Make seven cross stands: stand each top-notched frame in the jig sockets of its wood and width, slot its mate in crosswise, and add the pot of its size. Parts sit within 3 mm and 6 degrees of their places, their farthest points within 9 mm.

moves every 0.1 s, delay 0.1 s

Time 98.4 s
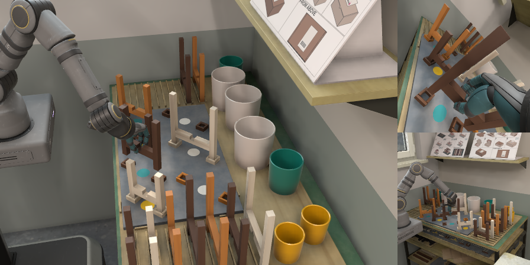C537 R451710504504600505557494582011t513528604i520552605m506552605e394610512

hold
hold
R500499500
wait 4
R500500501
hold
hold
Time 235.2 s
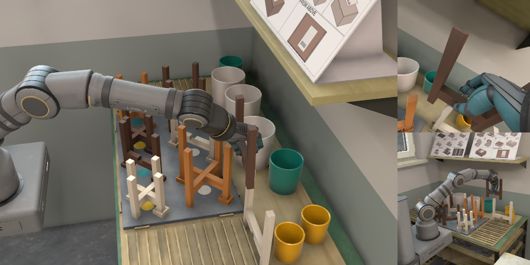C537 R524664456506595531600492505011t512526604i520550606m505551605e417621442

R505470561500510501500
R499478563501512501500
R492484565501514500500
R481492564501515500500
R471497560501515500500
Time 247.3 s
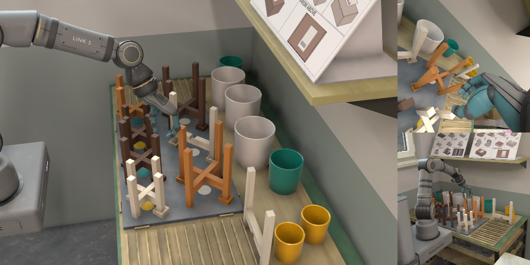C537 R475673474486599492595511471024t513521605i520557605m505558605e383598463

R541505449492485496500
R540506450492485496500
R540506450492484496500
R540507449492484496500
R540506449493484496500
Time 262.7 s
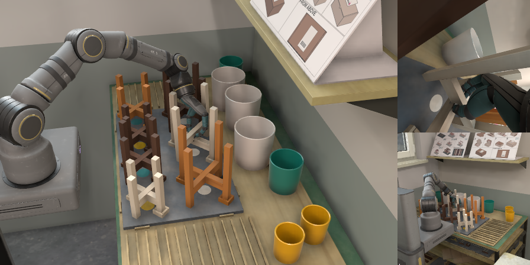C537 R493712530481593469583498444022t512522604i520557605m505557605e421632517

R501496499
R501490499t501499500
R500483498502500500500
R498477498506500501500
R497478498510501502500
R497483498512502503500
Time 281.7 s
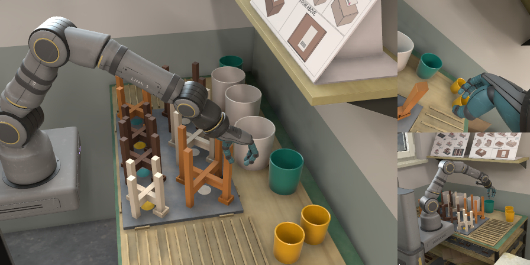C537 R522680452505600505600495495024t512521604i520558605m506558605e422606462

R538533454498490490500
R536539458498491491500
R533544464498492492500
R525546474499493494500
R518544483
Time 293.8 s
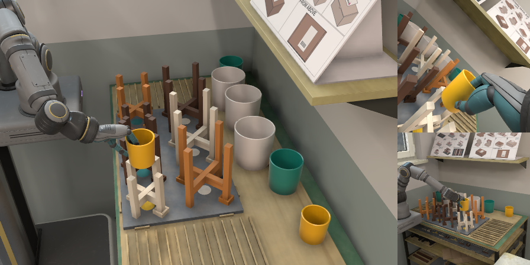C537 R452683467531594511593467518000t512530604i520542605m506544606e375608510

hold
hold
hold
R501505500
R501512500499501499500t503512496
R501524500
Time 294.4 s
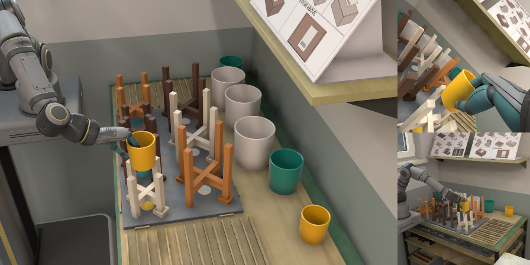C537 R452684466531594511593467518000t512530604i520542605m506544606e375609509

R500533501
R500538501
R500539501
R501533500
R501526501e498515486
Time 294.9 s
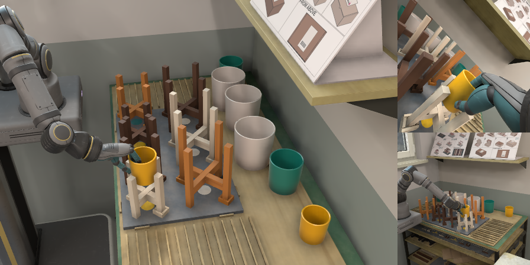C537 R452698466532594510593466517000t513530604i520542605m506544606e375615503

R501518500
R500513501
hold
hold
hold
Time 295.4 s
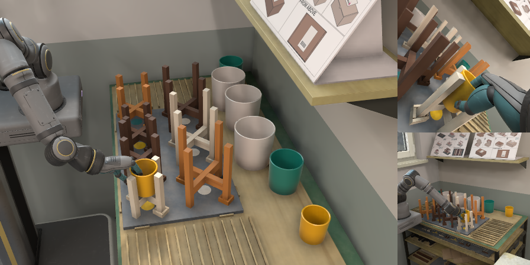C537 R452707466532594510593467517000t513530604i520542605m506544606e375620499

hold
hold
R500501500
R500503500
R500504500
R501504500t501509497i499495498m499495497
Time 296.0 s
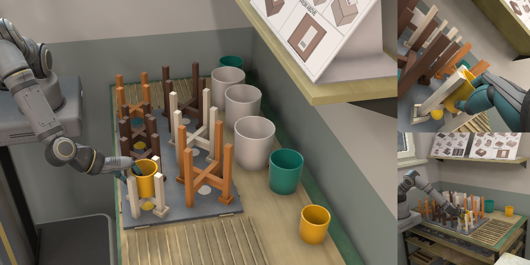C537 R452707466532594510593467517000t513530604i520542605m506544606e375620499

R501503500t500503499i500498499m500498499
Rt500499500i500501500m500501500
Rt500499500i500501500m500501500
Rt500498500i500502500m500502500
Rt500498500i500502500m500502500
Rt500494500i501508500m500507500
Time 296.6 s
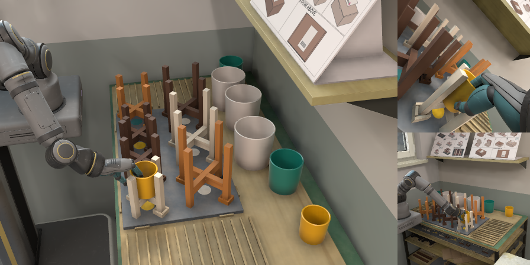C537 R452709466532594510593466517004t512528605i520544605m505546606e375621498

Rt501490500i500513500m500512499
Rt501493500
Rt500497500
Rm500502500
Rt500501500
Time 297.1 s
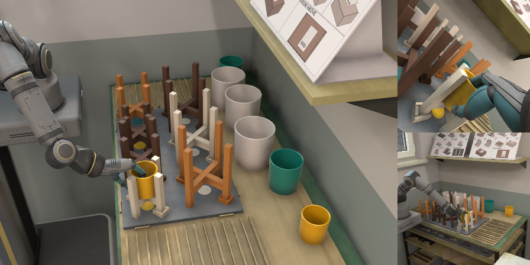C537 R452709466532594510593466517024t513520605i520557605m506557605e375621498

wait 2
R498493501
R496484502
R496468503
R500455504500500501500
R509447509500502502500
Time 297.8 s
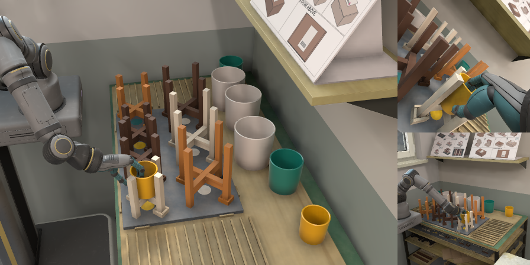C537 R451704467532594510593466517024t513521605i520558605m506558605e374617500

R520447517500504504500
R532454527500507505500
R541462533500508506500
R547471539500510507500
R550476541500510508500
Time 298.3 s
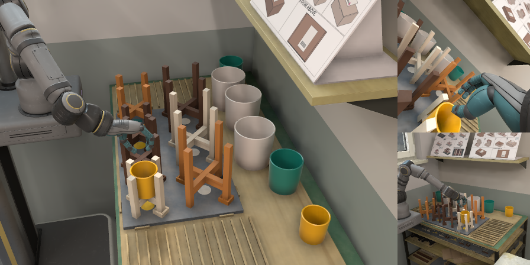C537 R460682475527596507595472510024t513521605i520558605m506558605e378605515

R552481542500511508500
R552485542500511508500
R552488542500511508500
R553490543500511508500
R553492544500512507500
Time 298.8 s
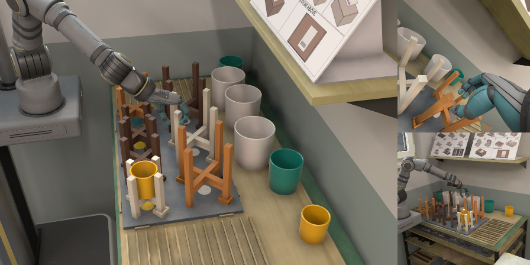C537 R482674493516599504599485495024t513521605i520558605m506558605e388601527

R554495544500512507500
R553499544500512508500
R553505544500511508500
R552513543500511508500
R549521541500511507500
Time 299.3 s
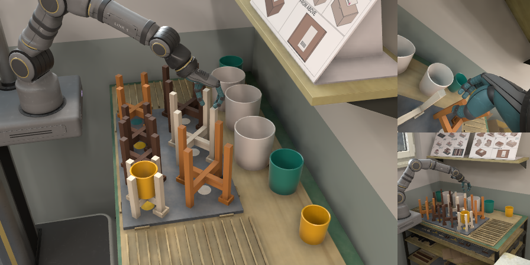C537 R506673511504600503597497477024t513521605i520558605m506558605e406607537

R543532536500510506500
R536542530500508505500
R525546521500505503500
R515544513500503502500
R507533505
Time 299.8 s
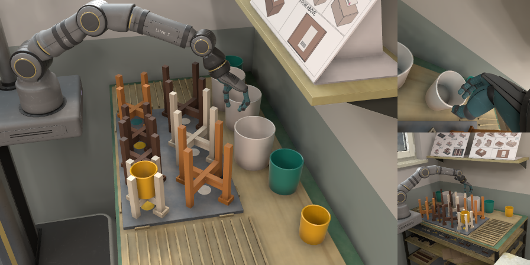C537 R524687526494600503593507465024t513521605i520558605m506558605e425626545

R502522502
R501511500
hold
hold
hold
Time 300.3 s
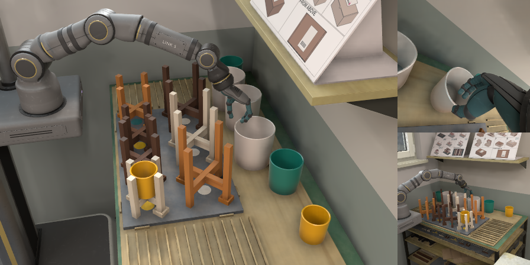C537 R526697528493600503593507463024t513521605i520558605m506558605e428631546

hold
hold
R499499500
R499499499
hold
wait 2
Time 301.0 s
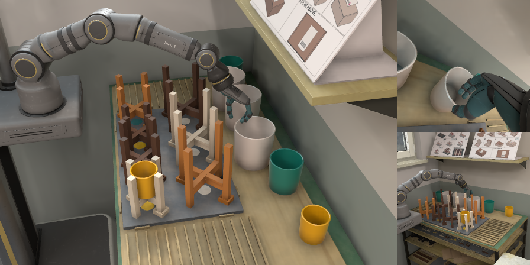C537 R525697527493600503593507463024t513521605i520558605m506558605e428631546

R500506500
R500514500
R500527500
R500535500
R500536500
R500532500
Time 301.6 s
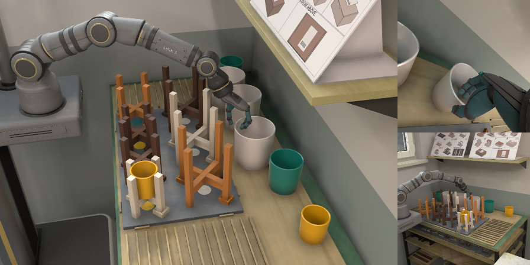C537 R525705527493600503593507463024t513521605i520558605m506558605e429634546

R500524500
R500517500
R500509500
hold
hold
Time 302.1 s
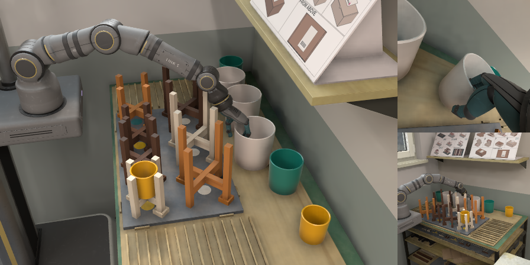C537 R525715528493600503593507463024t513521605i520558605m506558605e431639546

Rt500503500i500497500m500497500
Rt500505500i500495500m500495500
Rt500505500i500495500m500495500
Rt500505500i500495500m500495500
Rt500505500i500495500m500495500
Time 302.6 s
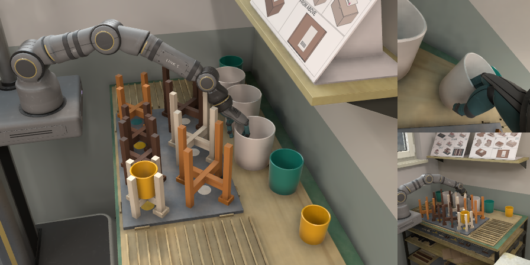C537 R525716528493600503593507463015t513525605i520553605m506553605e431639546

Rt500505500i500495500m500495500
Rt500505500i500494500m500495500
Rt500505500i500494500m500495500
Rt500505500i500500499m500495500
Rt500501499i499497499m500499499
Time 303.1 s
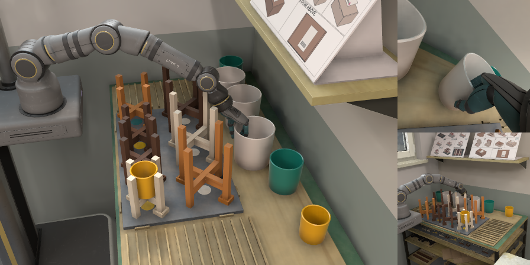C537 R526716527494600503593507463003t513531605i521547606m506547606e431639546

R499500500t500506497i499495498m499497498
Rt501510496i498492498m499495497
Rt501509497i499494498m499496498
hold
hold
R500496500499500498500
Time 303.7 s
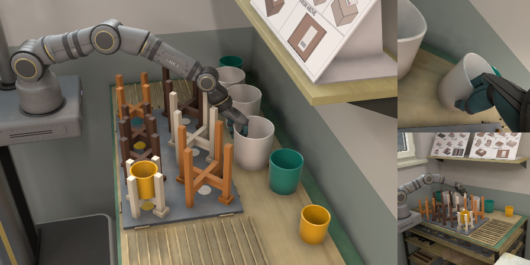C537 R525716528493600503593507463001t513532604i520546605m505546605e431639546

R499492500498500496500
R499485500497500493500
R498478500496500491500t501510496
R497470501495500487500t501511496i498494498m500495498
R497462501494500483500t501511496i498493497
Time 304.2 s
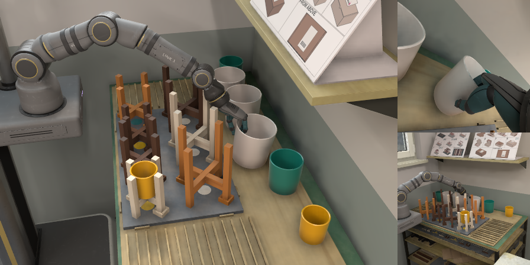C537 R525711527502600499593498463001t513533604i521546606m505546605e429634548

R497459502493500481500t500511496i498492497m500494497
R497456501493500480500t501513495i499495498
R497456501494500484500
R497453500496500489500t504513495i499498499m499493496
R496446499
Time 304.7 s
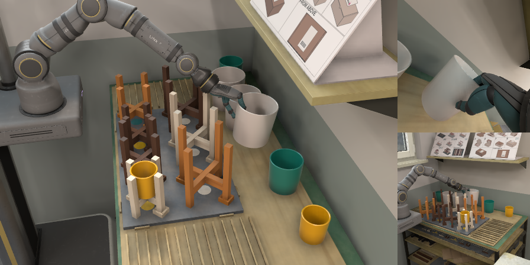C537 R525693528528595489589470465001t510531604i520543604m506547606e421621559

R494440498499498499500
R489436498501496503500
R483436497502494505500
R472441496503490507500t505514495
R463448495503487508500
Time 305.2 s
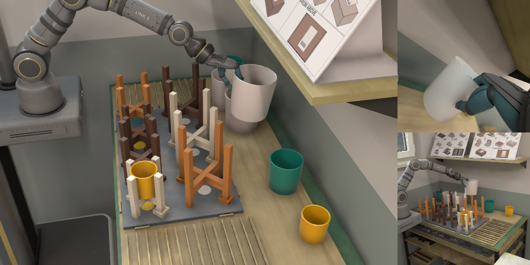C537 R520667527526596491591472469001t510531604i519544604m505546605e411609554

R452461494503483507500
R445474495503480504500
R440486495503478500500
R439494495502478496500
R443499495502480492500
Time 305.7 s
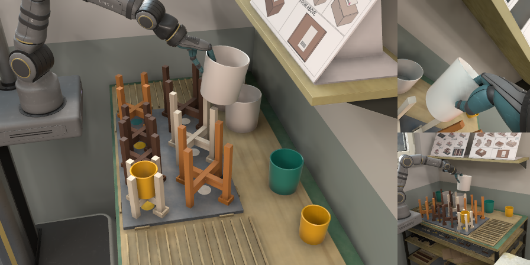C537 R498654525520598501598480494001t512531604i519544605m505546605e391598543

R450501496502483489500
R460503496502487488500
R471505497502490489500
R483508497501494493500
R493510498
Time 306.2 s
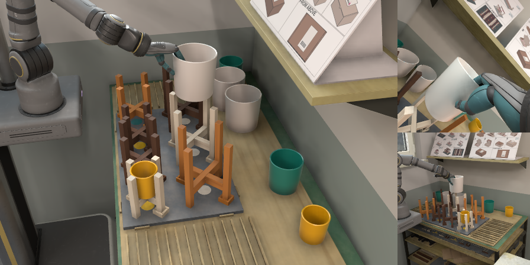C537 R479655524534594508592465516001t511531604i519544605m505546605e375594548

R498508499
R500504500
R500499500501500499500
hold
hold
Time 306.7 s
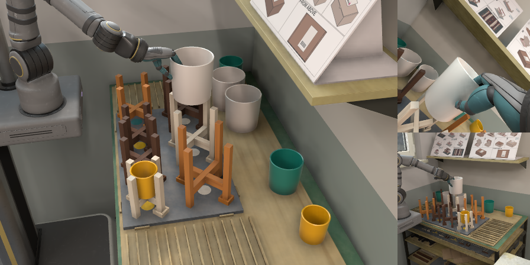C537 R478658524535593509592464517001t511531604i519544605m505546605e375594548

R501505498500500498500
R501514496
R501527496500500498500t505515495i500497500
R501537498
R500543499
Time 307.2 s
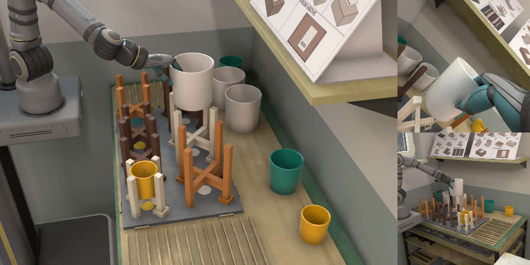C537 R478664523536593509591463517001t512531604i520544605m505546605e377595546

R500546500
R500545500
R500544500
R500538500
R500531500
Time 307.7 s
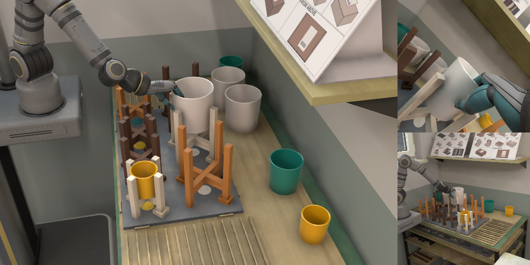C537 R478687523536593509591463517001t512531604i520544606m505546605e388598537

R500522500
R499515500
R499508500
hold
R500499500
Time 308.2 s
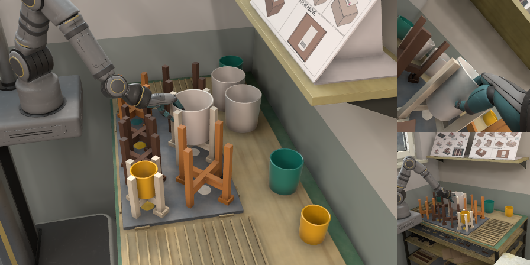C537 R478694523536593509591463517001t512531604i520544606m505546605e392601534

hold
hold
hold
R499499500
R499500500
R499503500
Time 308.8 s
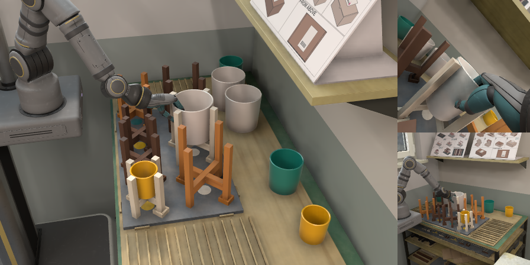C537 R478694523536593509591463517001t512531604i520544606m505546605e393601534

R500505500t503511497i499498499m500495498
R500504500t501504499i500499500m500498499
Rt500499500i500501500m500501500
Ri500501500m500502500
Rt501499500i500502500m500502500
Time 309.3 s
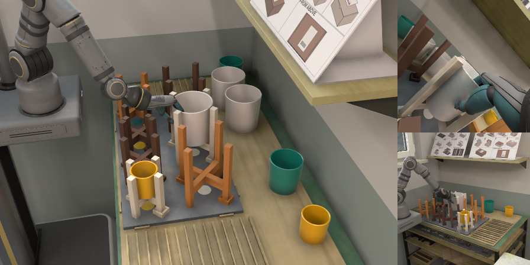C537 R478696523536593509591463517004t512529605i520545606m505547605e393601533

Rt501498500i500503500m500503500
Rt501495500i500508500m500506500
Rt501490499i500514499m500509500
Rt500493500i500513499
Rt500496500
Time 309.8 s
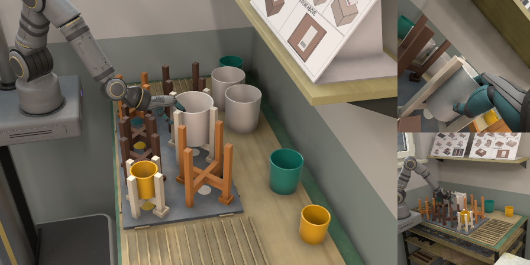C537 R478696523537593509591462517019t513523605i520556605m505554605e394601533

Ri500501500
Ri500497501
hold
Ri500498500
hold
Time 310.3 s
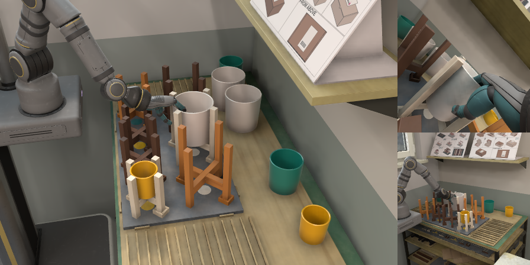C537 R478696523537593509591462517024t513521605i520558605m505557605e394601533

hold
R499493500
R498484501
R497468501
R499455502
R505448508
R512451516500499501500
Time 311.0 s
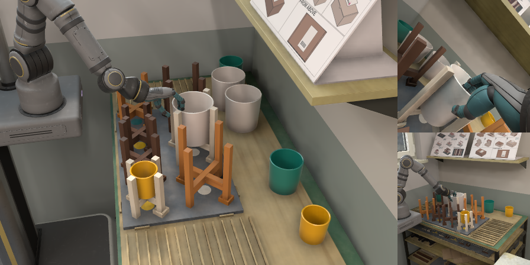C537 R477686523537593509591462517024t513521605i520558605m505557605e387598538

R522462531499498502500
R530473543499497502500
R535485553499497502500
R535494557499497502500
R534501558499497502500
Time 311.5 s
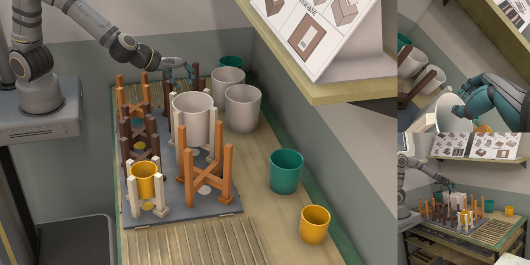C537 R486670537534593509591465520024t513521605i520558605m505557605e383596544

R532505559499496502500
R529507559499496502500
R527509560499496502500
R526510561500497502500
R524512562500497502500
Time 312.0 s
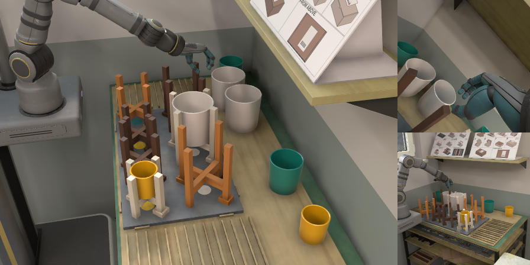C537 R500673563530595509591468526024t513521605i520558605m505557605e394599545

R523513562499497502500
R520514562499497502500
R518514563499497502500
R516515564499497502500
R514517564499497501500
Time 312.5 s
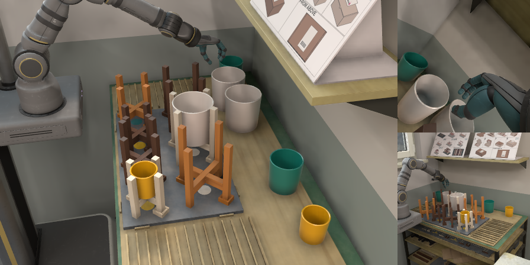C537 R511679591526596509591472530024t513521605i520558605m505557605e406607562

R512518564499497501500
R510520563500497501500
R509521563500497502500
R507525561500497502500
R505528558499497501500
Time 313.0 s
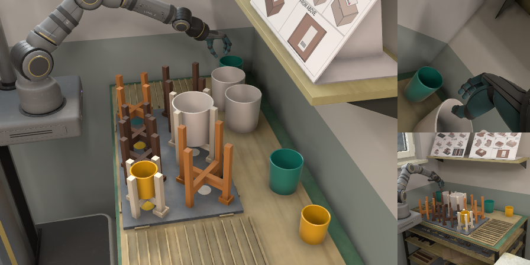C537 R517689622522597509590476535024t513521605i520558605m505557605e413627587

R503531548499497501500
R502530537
R501525521
R500518510
R500510503
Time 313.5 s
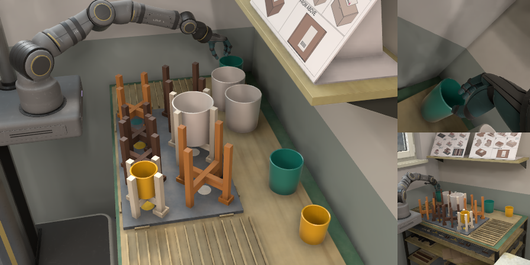C537 R518701639520598508590478539024t513521605i520558605m505557605e416643593

hold
hold
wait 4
R501499498
hold
hold
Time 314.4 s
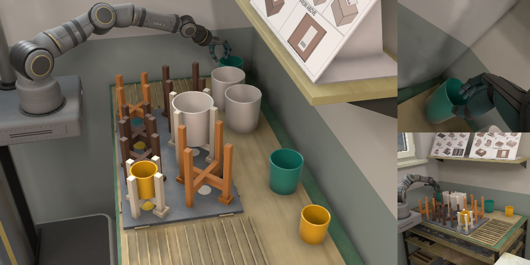C537 R518704640521597509590478539024t513521605i520558605m505557605e416644593

R500499499
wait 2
R500501498500498500500
R500505498500496500500
R501513497500494500500
R501521497500494500500
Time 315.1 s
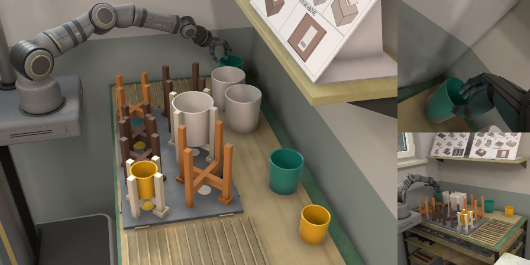C537 R518705640520597509588478541024t513521605i520558605m505557605e417644593

R501529497
R500533498501498501500
R500531498
R500525499
R500518499
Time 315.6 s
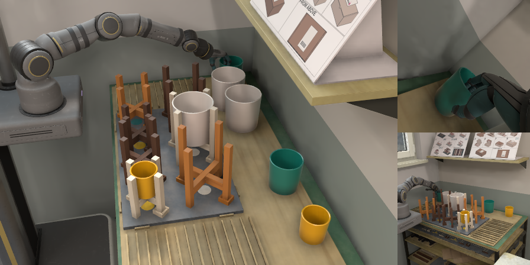C537 R518717639519598511587478545024t513521605i520558605m505557605e420650590

R500512500
hold
R501502499
hold
Rt500504500i500498500m500497500
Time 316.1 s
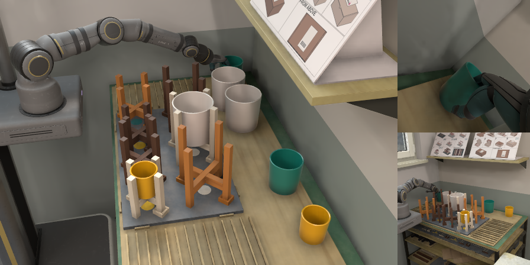C537 R518722640519598511587478545024t513521605i520558605m505557605e421654589

Rt500506500i500496500m500495500
Ri500496500
Rt500505500i500495500m500495500
Rt500505500i500495500m500495500
Rt500505500i500495500m500495500
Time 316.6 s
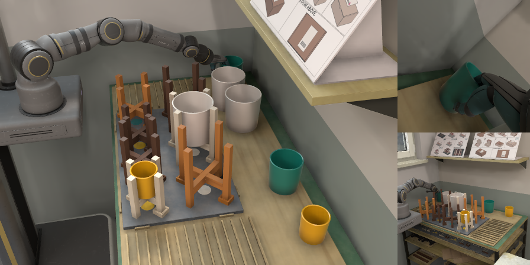C537 R518722639519598511587478545012t513527605i520553605m505551605e421654589

Rt500505500i500495500m500495500
Rt500505500i500495500m500495500
Rt500506500i500495500m500499500
Rt500502499i500497500m500498499
Rt500507498i499498499m500496498
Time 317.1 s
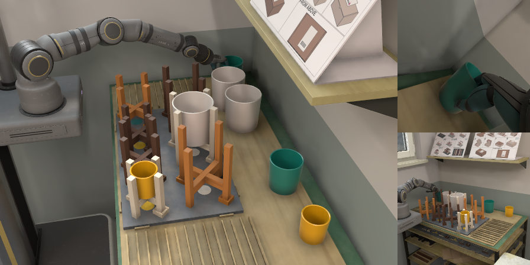C537 R518722639519598511586478545003t513532606i521547606m505547606e421654589

Rt501511495i498495497m500493496
Rt501514494i498494497m500492496
hold
Ri499494498
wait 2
R500497499501500498500
R499495499502500496500
R499489499503500494500
